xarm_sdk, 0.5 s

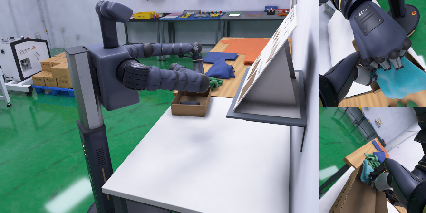R 550 181 914, 36 11 -93, 62 71 32, 4, tips 14 32 125, 22 51 126, 4 52 126, -13 47 121, -28 49 109. L 615 121 915, 31 16 -94, 62 72 33, 5, tips 14 -30 125, 21 -49 125, 4 -51 126, -13 -47 122, -28 -49 109. Base. Camera -355 -1296 1575, 40 81 -42, 88 -47 -8
right.set_servo_cartesian([550.4, 181.0, 914.3, 160.7, 11.0, 135.2])
right.set_gripper_position(37)
right.move_thumb(14.4, 32.5, 125.1)
right.move_index(21.8, 51.3, 126.0)
right.move_middle(4.0, 51.9, 126.2)
right.move_ring(-13.0, 47.3, 121.4)
right.move_little(-28.0, 49.1, 109.0)
left.set_servo_cartesian([614.9, 121.3, 915.0, 160.7, 7.0, 136.8])
left.set_gripper_position(48)
left.move_thumb(13.5, -29.7, 125.2)
left.move_index(21.2, -48.9, 125.2)
left.move_middle(3.7, -51.3, 125.5)
left.move_ring(-12.9, -47.0, 121.6)
left.move_little(-27.9, -49.0, 108.7)
base.move(0.0, 0.0, 0.0)

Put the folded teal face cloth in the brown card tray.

right.set_servo_cartesian([540.2, 170.1, 889.6, 163.4, 7.3, 135.6])
right.set_gripper_position(0)
right.move_thumb(16.2, 48.0, 120.5)
right.move_index(20.2, 43.2, 122.4)
right.move_middle(4.5, 47.1, 123.2)
right.move_ring(-12.8, 47.8, 121.2)
right.move_little(-27.9, 49.4, 109.0)
left.set_servo_cartesian([604.2, 109.1, 889.8, 163.6, 3.7, 136.6])
left.set_gripper_position(0)
left.move_thumb(16.2, -46.4, 120.5)
left.move_index(20.2, -41.3, 122.6)
left.move_middle(4.1, -47.2, 123.6)
left.move_ring(-12.9, -47.3, 121.5)
left.move_little(-27.8, -49.4, 108.7)
